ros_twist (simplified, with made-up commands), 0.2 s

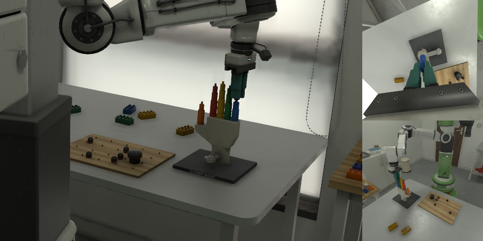R 814 -311 232, 0 0 -100, -88 47 0, 14. Base. Camera -857 -366 651, 95 12 -29, 15 -99 6

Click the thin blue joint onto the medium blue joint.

twist: {linear: {x: -0.004, y: 0.002, z: -0.016}, angular: {x: 0.00, y: 0.00, z: 0.00}}
gripper: {position: 0.000}
cmd_vel: {linear: {x: 0.000, y: 0.000}, angular: {z: 0.00}}
